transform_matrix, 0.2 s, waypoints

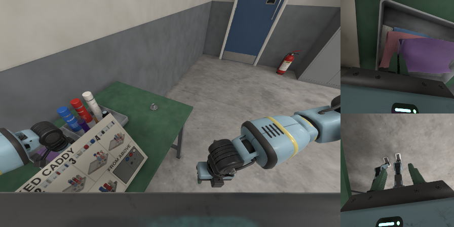R 256 -148 104, 1 0 -100, 1 -100 0, 58. L 374 470 52, 4 10 -99, 44 89 10, 3. Base. Head 0 46. Camera 94 0 642, 70 0 -72, 0 -100 0
right matrix: 1.000 0.010 0.007 0.256 0.010 -1.000 0.003 -0.148 0.007 -0.003 -1.000 0.104; gripper: 0.058
left matrix: -0.898 0.439 0.035 0.374 0.440 0.892 0.099 0.470 0.012 0.104 -0.994 0.052; gripper: 0.003
base: 0.000 0.000 0.000
head: 0.002 0.799

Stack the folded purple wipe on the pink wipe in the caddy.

right matrix: 1.000 0.010 0.007 0.256 0.010 -1.000 0.003 -0.148 0.007 -0.003 -1.000 0.103
left matrix: -0.898 0.439 0.035 0.373 0.440 0.892 0.098 0.467 0.012 0.103 -0.995 0.053; gripper: 0.029
head: 0.000 0.799
